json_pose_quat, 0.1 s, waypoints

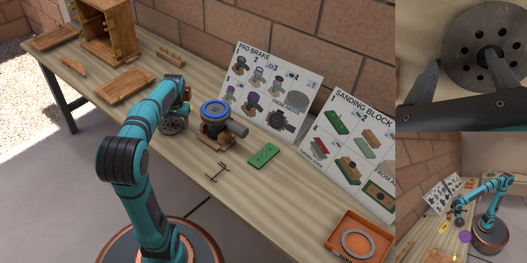R 460 204 23, 0 0 -100, -37 93 0, 62. Base. Camera -327 -559 1084, 54 45 -71, 60 -80 -5
{"arm": {"position": [0.460, 0.204, 0.023], "rotation": [0.002, -0.190, 0.982, -0.001], "gripper": 0.062}, "base": [0.000, 0.000, 0.000]}

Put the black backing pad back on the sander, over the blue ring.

{"arm": {"gripper": 0.022}}
